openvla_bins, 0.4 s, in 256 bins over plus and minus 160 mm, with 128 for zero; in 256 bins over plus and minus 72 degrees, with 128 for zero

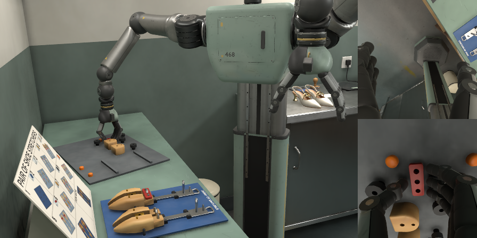R -331 92 1673, 3 96 28, 82 -18 55, 29, tips 0 -24 145, 23 22 147, 0 22 146, -23 22 146. L 296 -22 809, 4 96 29, -89 -9 45, 126, tips 0 76 145, 23 -74 147, 0 -74 147, -23 -74 147. Base. Camera 1429, -4 -96 -29

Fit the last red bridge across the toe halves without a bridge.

127 128 128 128 128 128 36 128 133 128 128 124 128 128 123 128 128 124 127 128 128 128 128 128 128 255 128 128 128 128 128 128 128 128 128 128 128 128 128 128 128
